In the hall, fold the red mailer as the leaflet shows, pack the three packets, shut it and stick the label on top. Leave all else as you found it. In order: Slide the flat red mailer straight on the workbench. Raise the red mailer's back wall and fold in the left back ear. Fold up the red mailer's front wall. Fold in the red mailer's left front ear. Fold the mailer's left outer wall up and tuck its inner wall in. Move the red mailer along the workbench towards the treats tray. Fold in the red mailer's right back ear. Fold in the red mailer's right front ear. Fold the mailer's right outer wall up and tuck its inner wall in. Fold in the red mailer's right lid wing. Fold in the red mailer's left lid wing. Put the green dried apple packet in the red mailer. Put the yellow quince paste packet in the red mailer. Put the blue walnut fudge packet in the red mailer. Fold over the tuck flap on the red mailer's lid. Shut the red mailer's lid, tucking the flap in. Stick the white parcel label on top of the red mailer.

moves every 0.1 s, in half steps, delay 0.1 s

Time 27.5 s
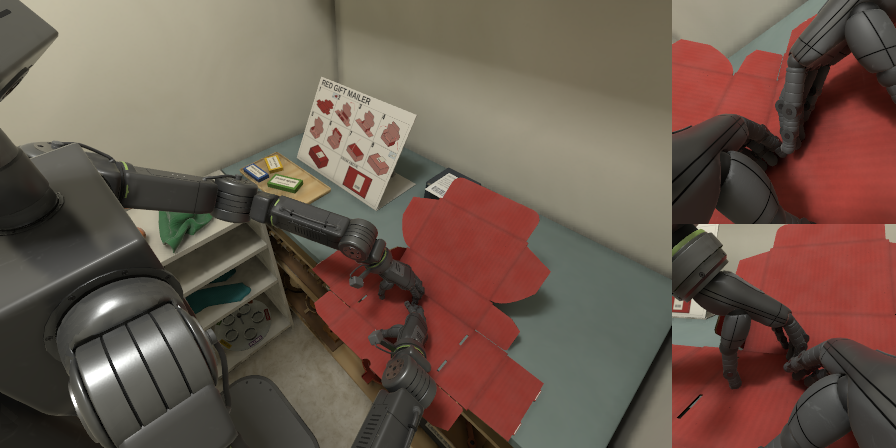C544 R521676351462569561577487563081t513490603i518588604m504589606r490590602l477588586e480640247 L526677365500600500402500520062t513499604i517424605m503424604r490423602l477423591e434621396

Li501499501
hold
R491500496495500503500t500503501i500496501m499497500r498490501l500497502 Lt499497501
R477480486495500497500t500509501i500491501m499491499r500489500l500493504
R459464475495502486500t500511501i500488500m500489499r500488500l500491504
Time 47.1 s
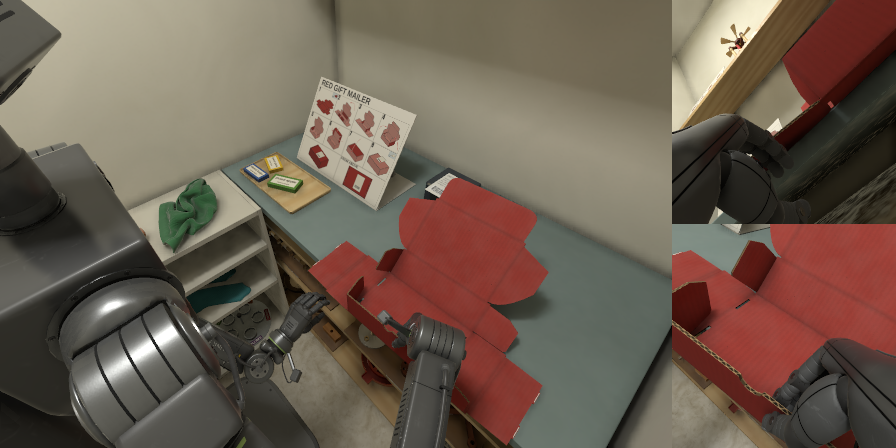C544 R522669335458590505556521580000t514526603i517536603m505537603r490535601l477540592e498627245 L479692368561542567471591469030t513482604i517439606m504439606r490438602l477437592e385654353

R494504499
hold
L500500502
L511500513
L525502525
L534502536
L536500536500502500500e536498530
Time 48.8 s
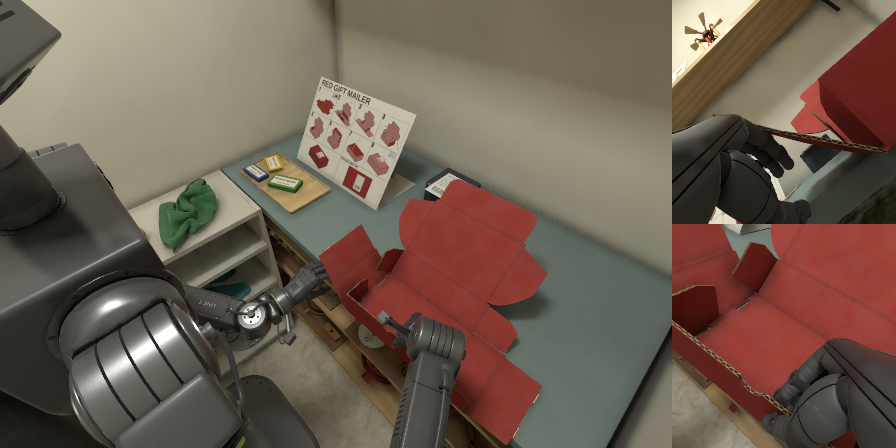C544 R522669335458590505556521580000t513526603i517536603m505537602r490534600l477540592e498627245 L486672376566557549453582466030t513482604i517440605m504439606r490438602l477437592e373654365

L522436487483528527500
L536448480490532524500
L543458478494534523500
L547462477497534522500
L542470480498536522500e560486571
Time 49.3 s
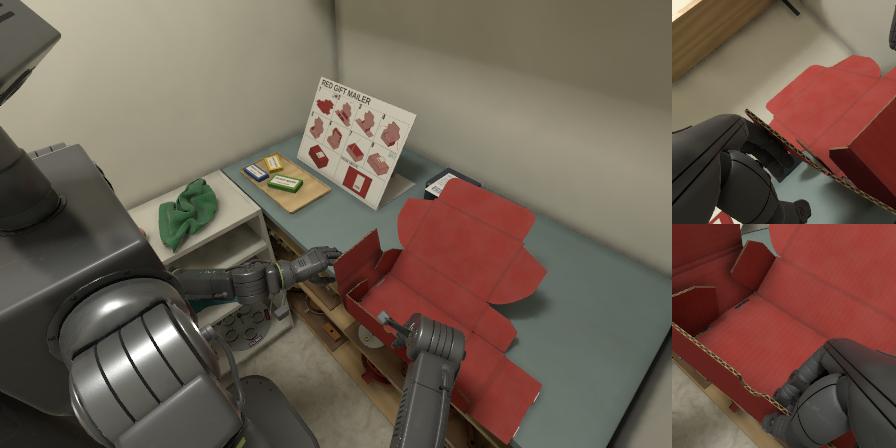C544 R522669335458590505556522580000t513526603i517536603m505537602r490535600l477540592e498627245 L492659372559576527429565472031t513482604i518438605m504439606r490438602l477437592e379654373

L536476487501540521500e556480580
L530484495503542519500e549470593
L527490501504544517500i500499500
L526496503506544518500
L526500503508544518500i500496500
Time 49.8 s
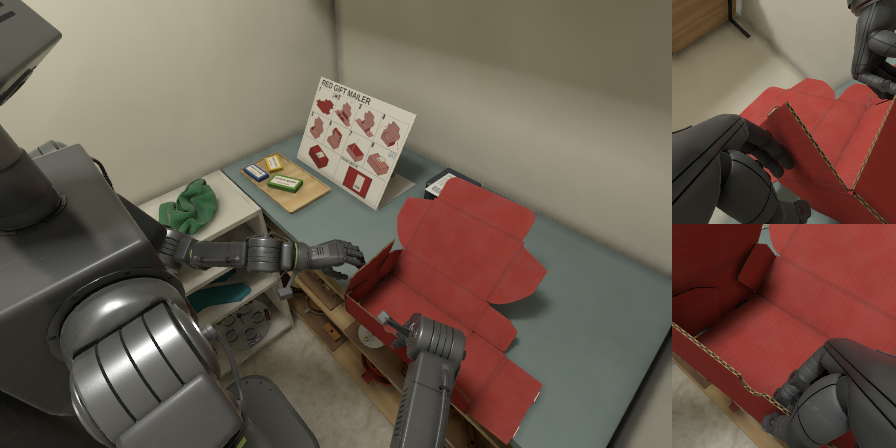C544 R522669335458590505556522580000t513526603i517536603m505537602r490535600l477540592e498627245 L500655369553584512416553496029t513482604i518442605m504439606r490438602l477437592e390647392

L526504503510544517500
L526506503510544517500i500493501
Rt502533484i496477484 L526510504513544516500i501491502
L526512504513542516500i501490502
L526514504515542514500i501489503
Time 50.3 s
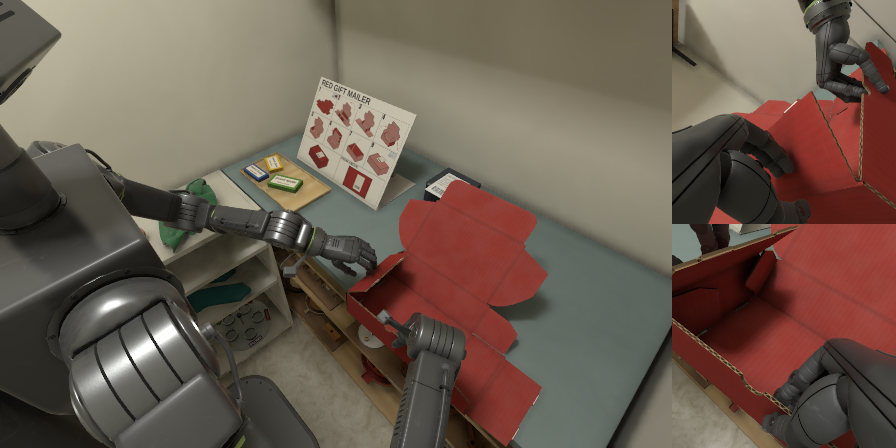C544 R522669335458590505556522580000t513526603i517536603m505537602r491534600l477540592e498627245 L505656370545589504413543526028t513482604i517444604m504439606r490438602l477437592e398637407

L525514506515540514500i501489502
L517510506512528509500
Li500493501
L502506500501504502500
Li500496501
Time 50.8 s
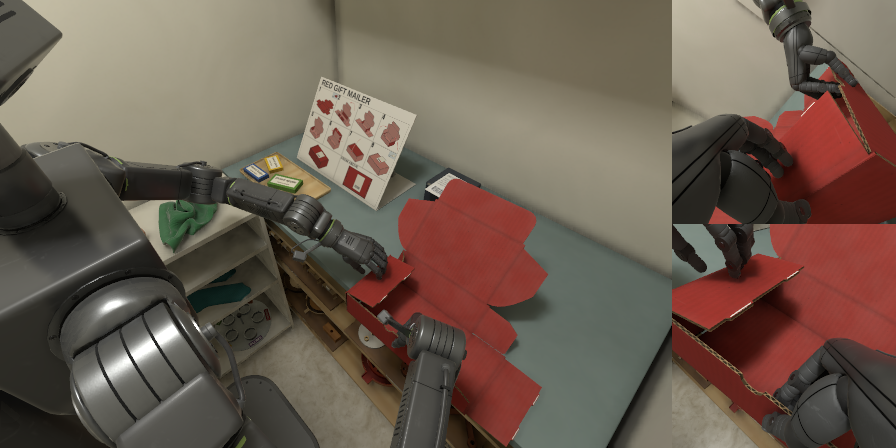C544 R522669335457590505556522580000t513526603i517536603m505537602r491534600l477540592e498627245 L509658371539592502420532550032t513482604i518435606m504439606r490438602l477437592e408624416

Li500498500
Rt501526490i497482489m499496498r500499499 Li501499500
Rt500509498i499494497m500499500r500499500 Li501500500
Rt500499500i500501500m500501500r500501500
Rm501502500l500502500 Li500501500
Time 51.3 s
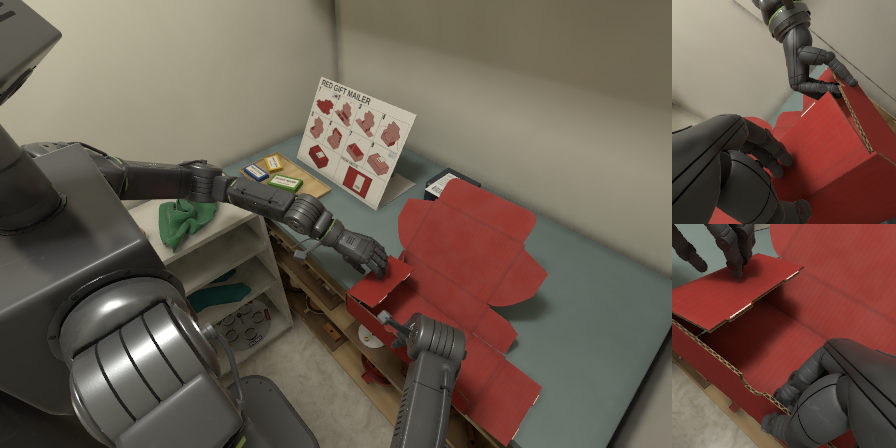C544 R522669335457590505556522580000t514525604i517537604m505537603r490534601l477540592e498627245 L509658371539592502420532551032t513482604i518435606m504439606r490438602l477437592e408623416

Rt500499500i500502501m501503500r500503500l500503500 Li500501500
Rt500499499i500502501m501503500r500503500l500503500 L498504500i500503500
Rt499495500i500508501m501509501r499510501l499508500
Rt499490500i500520500m501513501r499517502l499515501 Li500504499
Rt499486501i500525500m500519503r499526502l500517501 Li500504499
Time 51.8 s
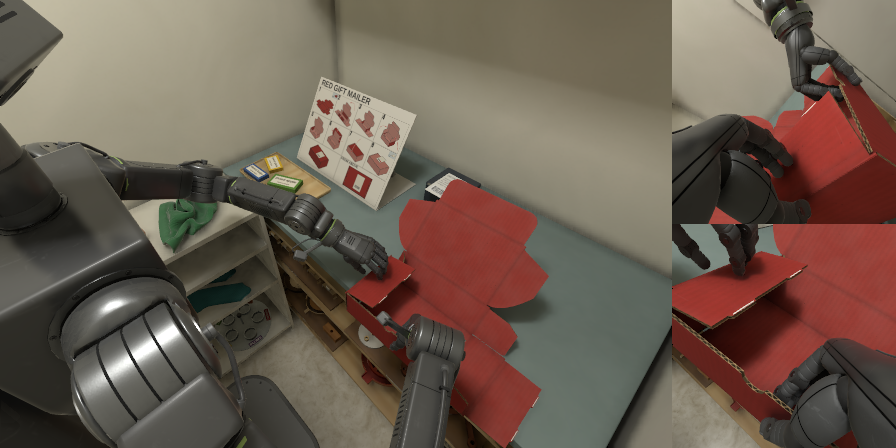C544 R521670335457590505555522580009t513521604i518542605m506543603r490541601l477546592e498628245 L509658371538592502420532551032t513482604i518436606m504439606r490438602l477437592e408623416

Rt500484501i500521500m499518502r500525501l501518501 Li500505499
Rt500480500i500521500m499521501r500518501l500519500
Rt500480499i500517501m498519501r500516500l500517498 Li500505499
Rt500490499i500512500m498515500r500512500
Rt500499500r500508499l501507498 Li500505500
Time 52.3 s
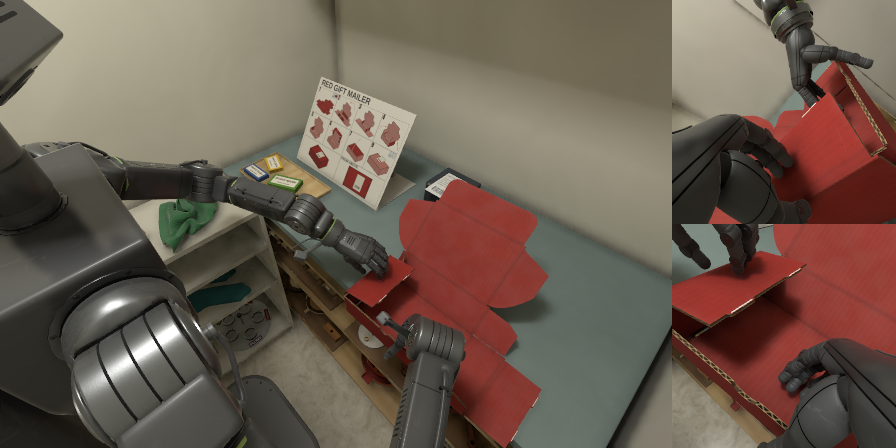C544 R521670335457590505555522580071t513493604i518577606m505575606r489576603l477575592e498628245 L509658371538592502420532551031t513482604i518438605m504439606r490438602l477437592e408623416

R498494500t500506500l500505498 Li500505500
R501476496t500506501
R503452495t500504500
R506436493e528462488
R508432494e533450484
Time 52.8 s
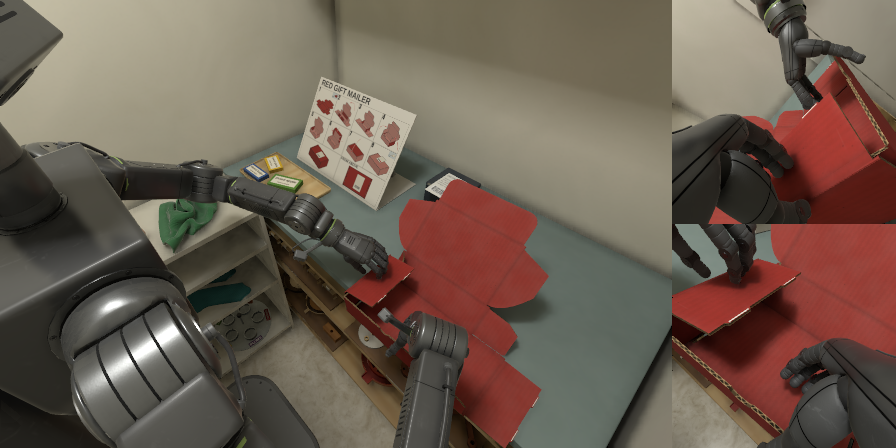C544 R522664334457590505555522580067t513500605i518579605m504579605r489579602l477580590e500624244 L509658371539592502420532551031t513482604i517439605m504439606r490438602l477437592e408623416

R522440493511502490500e521452474
R538452497523506483500
R548460498533508475500
R555464502537510476500
R567460513534516490500 Li501505499
